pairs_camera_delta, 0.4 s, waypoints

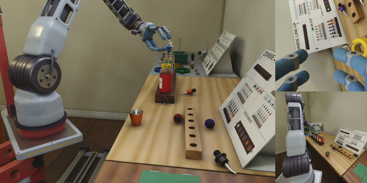R 119 -223 1080, 65 56 -50, -28 80 54, 36, tips 18 -26 146, 18 26 147, -18 27 147, -18 -27 146. Base. Camera 400, -1 -95 -31

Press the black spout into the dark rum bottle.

position x=+19 y=+46 z=-87 rotation rx=+28.8 ry=+31.4 rz=-6.8 grip=+1 thumb thumb_x=+0 thumb_y=+0 thumb_z=+0 index index_x=+0 index_y=+0 index_z=+0 middle middle_x=+0 middle_y=+0 middle_z=+0 ring ring_x=+0 ring_y=-1 ring_z=+0 | base forward=+0 left=+0 turn_left=+0.0
